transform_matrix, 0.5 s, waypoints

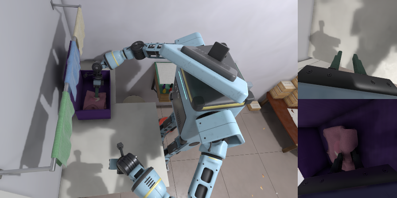R 564 -279 39, 10 55 -83, 5 -84 -55, 30. L 430 257 160, 25 -26 -93, -97 0 -26, 34. Base. Camera 419 498 1139, -18 -54 -82, -98 12 13
right matrix: 0.994 0.052 0.096 0.564 -0.009 -0.836 0.548 -0.279 0.109 -0.546 -0.831 0.039; gripper: 0.030
left matrix: -0.069 -0.966 0.248 0.430 -0.967 0.004 -0.255 0.257 0.246 -0.258 -0.935 0.160; gripper: 0.034
base: 0.000 0.000 0.000

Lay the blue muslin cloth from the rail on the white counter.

right matrix: 0.994 0.036 0.103 0.563 -0.012 -0.903 0.430 -0.325 0.108 -0.428 -0.897 0.054
